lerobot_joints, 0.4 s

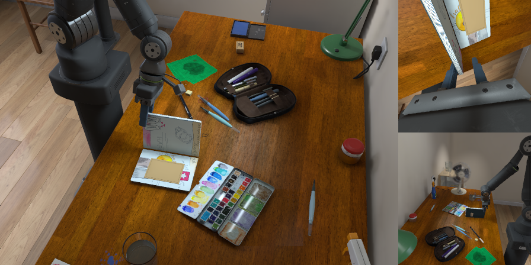R joints -70 22 122 -32 40 4, 208 297 122, 33 -10 -94, 94 5 32, 36. Camera 884 643 903, -64 -17 -75, -27 96 1
{"j1.pos": -70.3, "j2.pos": 21.7, "j3.pos": 122.0, "j4.pos": -32.2, "j5.pos": 40.2, "j6.pos": 3.9, "grip.pos": 33}

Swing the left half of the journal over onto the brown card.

{"j1.pos": -53.1, "j2.pos": 27.5, "j3.pos": 110.9, "j4.pos": -6.3, "j5.pos": 46.8, "j6.pos": -36.0, "grip.pos": 33}
